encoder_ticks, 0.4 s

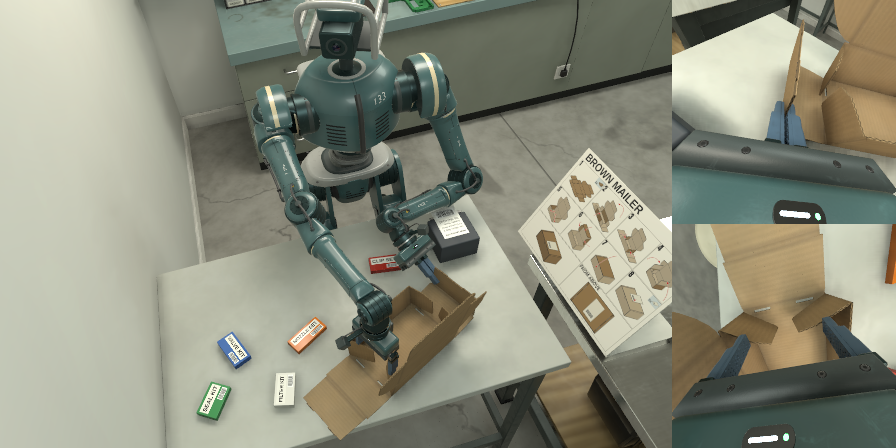R joints 78 -1 -73 20 -111 84 84, 640 -120 90, 1 -1 -100, -89 -45 -1, 102. L joints 26 18 -68 107 -30 -102 -94, 452 115 50, 76 40 -51, 47 -88 0, 2. Torso joints 437. Base. Camera 1217 -278 1284, -64 11 -76, 25 96 -8
2935,2034,1213,2273,788,3004,3001,102,2339,2255,1278,3265,1710,888,980,2,437,0,0,2048

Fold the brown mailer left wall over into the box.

2927,2023,1214,2241,789,2987,2987,102,2366,2234,1294,3290,1723,846,942,0,436,0,0,2048
